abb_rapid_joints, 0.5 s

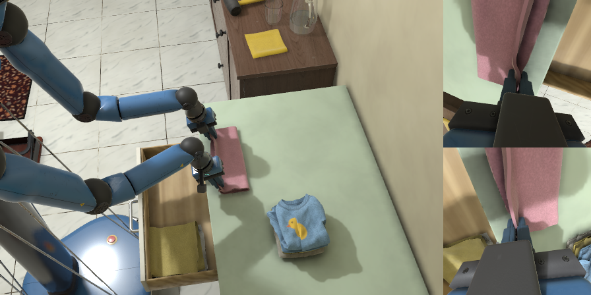R joints -29 22 64 -10 -70 -59, 577 19 827, 32 0 -95, 95 -1 32, 7. L joints 1 12 79 1 -73 -92, 579 225 828, 32 0 -95, -95 1 -32, 11. Torso joints 755. Base. Camera 535 -806 2172, 4 58 -81, 99 -14 -5
T_ROB_R: MoveAbsJ [-29.0,22.2,64.1,-9.7,-70.2,-58.5], vmax, fine, tool0;
T_ROB_R: g_MoveTo 7.5;
T_ROB_L: MoveAbsJ [1.3,11.6,79.5,0.5,-72.6,-92.2], vmax, fine, tool0;
T_ROB_L: g_MoveTo 10.7;
Set_torso [754.8];
Set_base [0.0,0.0,0.0];

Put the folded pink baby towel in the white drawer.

T_ROB_R: MoveAbsJ [-29.7,15.7,78.8,-9.3,-78.7,-59.3], vmax, fine, tool0;
T_ROB_R: g_MoveTo 4.8;
T_ROB_L: MoveAbsJ [0.0,6.2,91.5,0.1,-79.3,-90.4], vmax, fine, tool0;
T_ROB_L: g_MoveTo 5.7;
Set_base [-0.1,0.0,0.0];
